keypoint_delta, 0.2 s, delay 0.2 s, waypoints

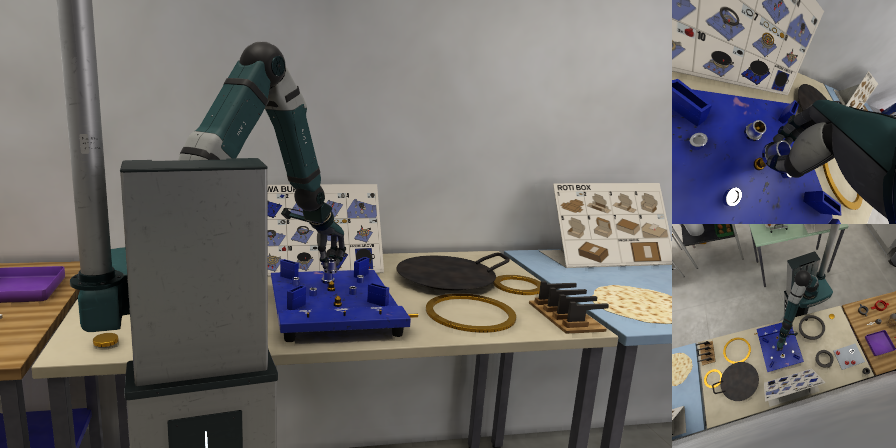R -2 524 1540, 0 100 0, 60 0 80, 20, tips 15 28 124, 23 61 125, 6 65 125. Base. Camera 1464, 1 26 97, 100 -3 0

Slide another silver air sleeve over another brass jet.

R505516498511500512493500488t500510498i500496499m500493498 B500500500
